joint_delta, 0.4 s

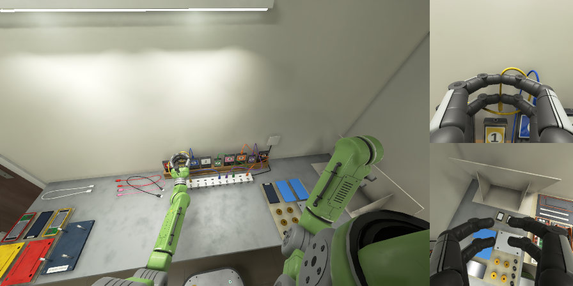R joints 45 -16 69 88 29 -131 157, 358 -589 330, 16 -62 -77, -97 -26 1, 20, tips 19 -18 131, 18 18 131, -18 18 130, -18 -18 131. L joints -15 11 -13 87 36 24 43, 681 97 189, 98 -2 17, -3 -100 2, 0, tips 19 5 131, 18 -6 132, -18 -9 130, -18 6 131. Torso joints 808. Base. Camera 115 -14 808, 71 -11 -70, -15 -99 0

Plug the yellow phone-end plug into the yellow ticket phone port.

R500500500500500500500501t500499500i500501500m500499499r500501500 L500500499497494503505500t500487490i500520485m500518488r500481487 B500500500
